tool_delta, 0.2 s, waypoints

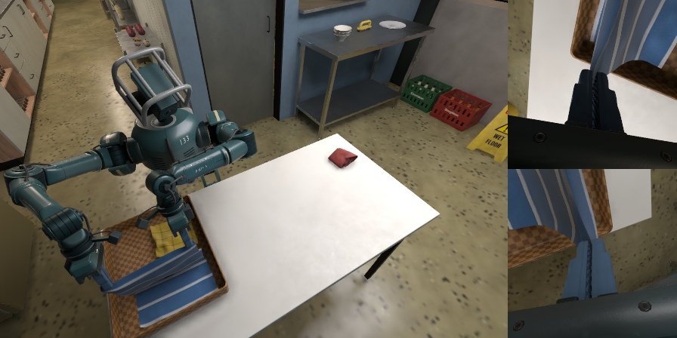R -421 668 223, 18 93 -32, 45 -36 -81, 2. L -222 663 337, 18 93 -32, -46 37 81, 3. Base. Camera 1700, -3 72 69, 100 4 0

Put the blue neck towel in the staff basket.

R499523537503499500498 L499477537497500500503 B500500500
